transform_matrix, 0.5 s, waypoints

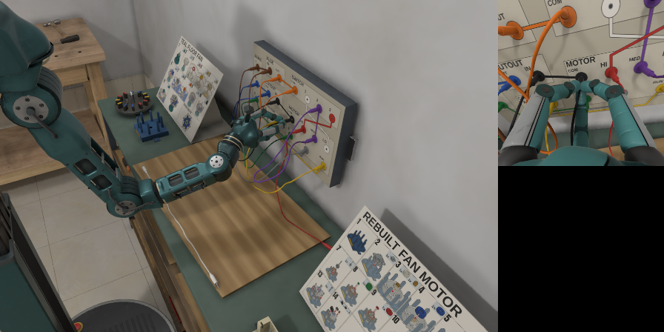R 688 -12 1121, 100 1 -1, 1 -75 -66, 1, tips 0 -9 151, 6 4 150, -9 5 151. Base. Camera 121 -834 1766, 38 67 -63, 88 -48 2
matrix: 0.015 0.007 1.000 0.688 -0.659 -0.752 0.015 -0.012 0.752 -0.659 -0.007 1.121; gripper: 0.001; thumb: 0.000 -0.009 0.151; index: 0.006 0.004 0.150; middle: -0.009 0.005 0.151
base: 0.000 0.000 0.000

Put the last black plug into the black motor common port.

matrix: 0.014 0.006 1.000 0.710 -0.659 -0.752 0.014 -0.011 0.752 -0.659 -0.007 1.121; gripper: 0.008; thumb: 0.000 0.007 0.142; index: -0.013 -0.008 0.137; middle: 0.012 -0.007 0.137
